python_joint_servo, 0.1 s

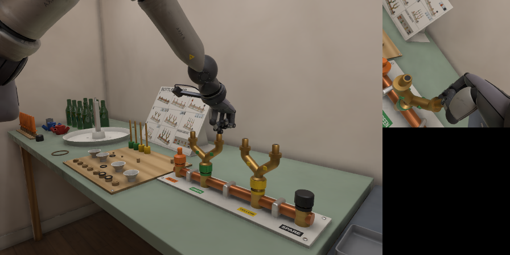R joints 145 37 -10 99 10 -8 -51, 529 -340 153, 0 0 -100, 100 9 0, 0, tips 17 37 68, 15 39 104, 5 37 62, -8 34 56. Torso joints 760. Base. Camera -17 -775 318, 69 70 -20, 71 -71 -1
arm.servo_j([2.532, 0.639, -0.173, 1.721, 0.173, -0.136, -0.896])
arm.gripper.move(0.000)
arm.move_thumb(0.017, 0.037, 0.068)
arm.move_index(0.015, 0.039, 0.104)
arm.move_middle(0.005, 0.037, 0.062)
arm.move_ring(-0.008, 0.034, 0.056)
torso.move(0.760)
base.move(0.000, 0.000, 0.000)

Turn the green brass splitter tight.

arm.servo_j([2.603, 0.680, -0.228, 1.783, 0.146, -0.121, -0.923])
arm.move_index(0.014, 0.044, 0.105)
arm.move_middle(0.005, 0.036, 0.063)
arm.move_ring(-0.009, 0.034, 0.055)
